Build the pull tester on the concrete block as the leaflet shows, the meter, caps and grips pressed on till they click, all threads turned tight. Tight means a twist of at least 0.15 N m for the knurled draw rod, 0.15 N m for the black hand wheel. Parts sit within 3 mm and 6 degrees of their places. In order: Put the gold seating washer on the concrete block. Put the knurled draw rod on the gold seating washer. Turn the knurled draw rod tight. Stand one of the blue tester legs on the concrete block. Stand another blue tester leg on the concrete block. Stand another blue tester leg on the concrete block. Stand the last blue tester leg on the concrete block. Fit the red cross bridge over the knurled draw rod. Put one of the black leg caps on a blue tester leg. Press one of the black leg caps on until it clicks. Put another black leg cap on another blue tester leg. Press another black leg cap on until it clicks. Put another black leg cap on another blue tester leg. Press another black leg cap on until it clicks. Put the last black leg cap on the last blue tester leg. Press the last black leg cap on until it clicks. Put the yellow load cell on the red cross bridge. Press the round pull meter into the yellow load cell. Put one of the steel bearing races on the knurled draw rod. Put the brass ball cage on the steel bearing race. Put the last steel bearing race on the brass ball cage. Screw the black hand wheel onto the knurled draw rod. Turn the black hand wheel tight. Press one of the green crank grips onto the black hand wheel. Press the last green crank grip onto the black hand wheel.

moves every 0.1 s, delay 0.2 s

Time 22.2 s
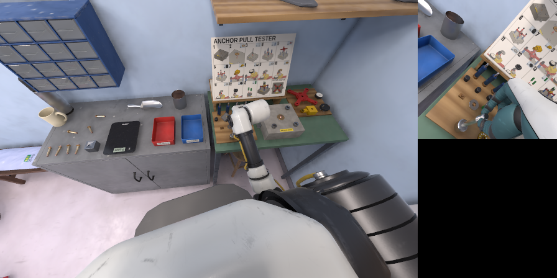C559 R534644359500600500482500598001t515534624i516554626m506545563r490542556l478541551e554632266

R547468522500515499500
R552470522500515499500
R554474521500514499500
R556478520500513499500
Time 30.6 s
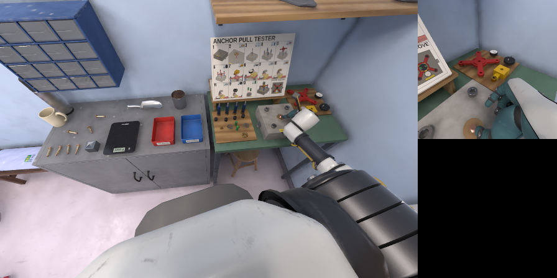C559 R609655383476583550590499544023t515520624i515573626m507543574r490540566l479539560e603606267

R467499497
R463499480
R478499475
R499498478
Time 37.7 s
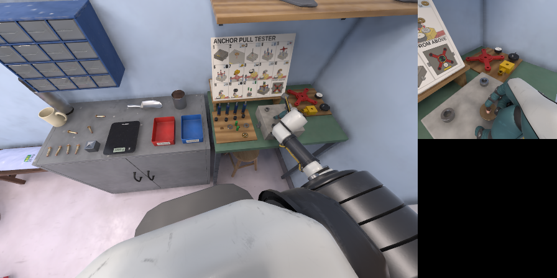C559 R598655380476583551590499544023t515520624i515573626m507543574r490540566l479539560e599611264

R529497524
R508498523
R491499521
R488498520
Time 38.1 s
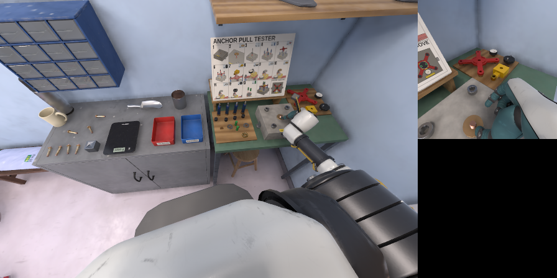C559 R609655382476583551590500544023t515520624i515573626m507543574r490540566l479539560e604606266

R486498505
R484499484
R488500477
R494498486
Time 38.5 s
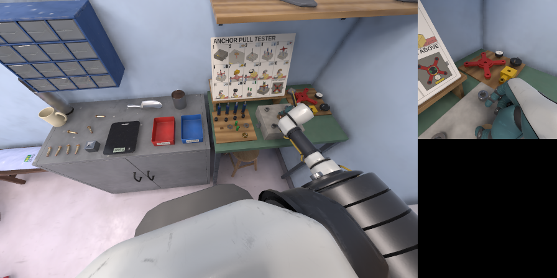C559 R605655388476583550590500544024t514520624i515573626m507543574r490540566l479539560e597611271

hold
hold
hold
hold
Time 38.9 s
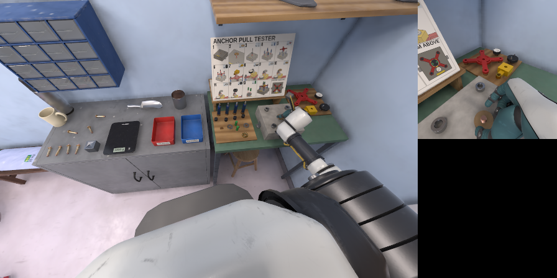C559 R602655382476583551590499544023t515520624i515573626m507543574r490540566l479539560e599610267

Rt501503501i500496500
Rt501504501i500494500
Ri500494500
Rt500505500i500494500
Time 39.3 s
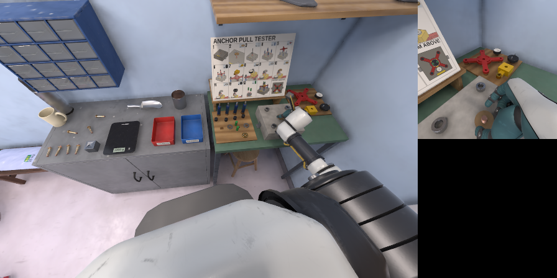C559 R602656382476583550590499544023t515521624i515573626m507543574r490540566l479539560e599610266

Rt500506500i500494500
Rt500506500i500494500
Rt500506500i501494500
Rt500505500i501494500
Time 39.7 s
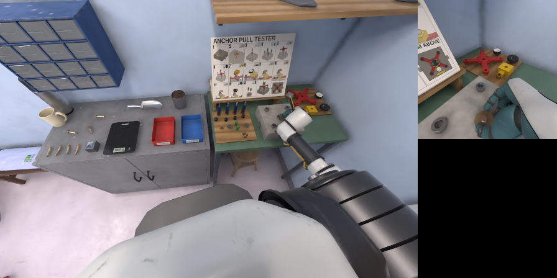C559 R602656382476583551590499544013t515526625i515565626m507543574r490540566l479539560e599610266

Rt500506500i501494500
Rt499506500i500494500
Rt499506500i500494500
Rt500506499i501494499
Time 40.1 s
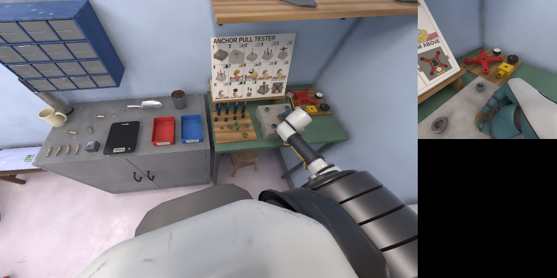C559 R602656382476583551590499544003t515533625i516558626m507543574r490540566l479539560e599610266

Rt500506499
R498499499500506500500t501509497i502491497l500500499
R498499499500512500500t502517493i503482492m500500497r500500497l500500497
R496498499500517500500t501508497i501491497l501500497
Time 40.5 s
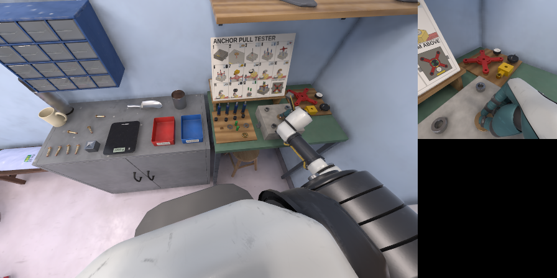C559 R602656382476583551590499544000t515539625i517552626m507543574r490540566l479539560e599610266

R497498499500518500500t501503499i500496499m500500497r500500497
R497499500500518500500t501502499m500500497r500500497l500500498
R497499500500518500500i501496499m500500497l500500498
R497499500500518500500r500501498l500501498
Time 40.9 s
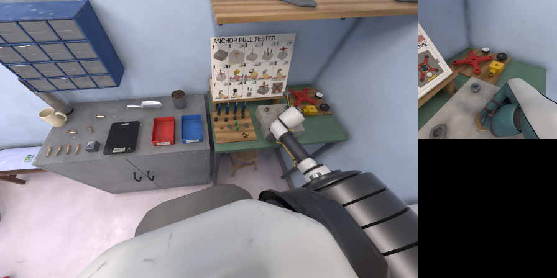C559 R602655382486583554597500526000t515541624i517551626m507544571r490540563l479539557e592615269

R497499499500518500500
R497499499500518500500
R497498500500518500500r500501500
R497498500500518500500i500497499
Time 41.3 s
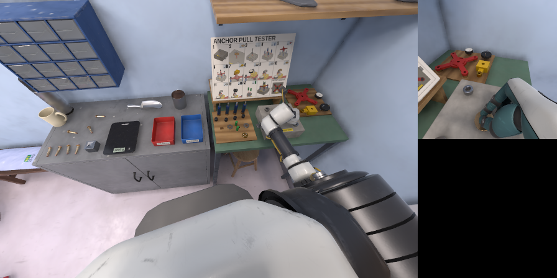C559 R602656382499583556600500502000t515539624i517551625m507544568r490540560l479540555e582620274

R497499500500518499500
R497499500500518499500
R497498500500518500500
R498498500500518500500
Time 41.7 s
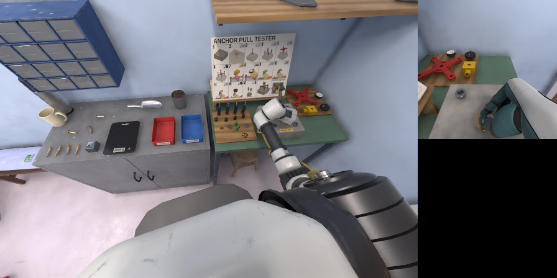C559 R602656382513583555597500478000t515539624i517551625m507544568r490541560l479541554e573622281

R497499500500518500500t501503499
R498498500500513500500i501498499
hold
hold
